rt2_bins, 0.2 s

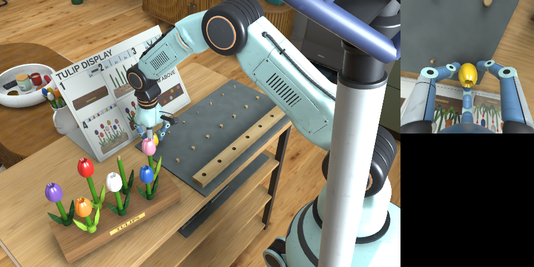R 546 60 31, 0 -1 -100, 29 96 -1, 37, tips 0 -23 147, 25 14 146, -24 14 147. Base. Camera -118 590 833, 48 -55 -68, -76 -65 0

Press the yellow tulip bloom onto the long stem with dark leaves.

0 128 128 128 128 128 128 204 128 129 127 123 126 126 134 125 126 128 128 128
